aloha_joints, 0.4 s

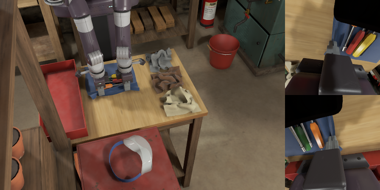R joints -16 56 36 68 0 20 -74, 464 -70 822, 1 0 -100, 100 1 1, 2. L joints -18 64 17 81 -1 17 -71, 465 59 823, 1 0 -100, -100 0 -1, 2. Torso joints 814. Base. Camera 1479 -88 1874, -66 15 -74, 25 97 -3
[-0.315, 1.123, 0.301, 1.409, -0.018, 0.298, -1.233, 0.02, -0.287, 0.971, 0.627, 1.185, 0.007, 0.350, -1.297, 0.02, 0.814, 0.000, 0.000, 0.000]

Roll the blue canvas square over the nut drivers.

[-0.332, 1.009, 0.341, 1.517, -0.101, 0.224, -1.136, 0.02, -0.302, 0.840, 0.680, 1.295, -0.059, 0.273, -1.219, 0.03, 0.814, 0.000, 0.000, 0.000]
